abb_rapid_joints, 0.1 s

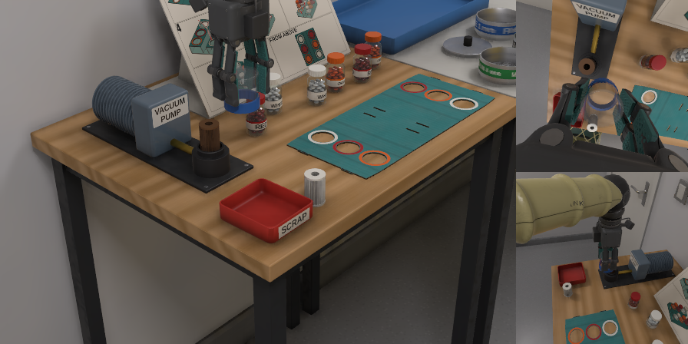R joints 115 13 59 69 -58 -78 -135, 901 6 154, 1 0 -100, 0 -100 0, 52. Torso joints 582. Camera -9 778 697, 65 -57 -51, -67 -74 -3
MoveAbsJ [114.7,13.1,59.2,68.7,-58.4,-77.6,-134.7], vmax, fine, tool0;
g_MoveTo 52.3;
Set_torso [582.2];

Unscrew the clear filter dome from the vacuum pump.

MoveAbsJ [118.0,16.2,55.4,74.9,-56.3,-74.9,-111.7], vmax, fine, tool0;
g_MoveTo 42.7;
Set_torso [583.5];
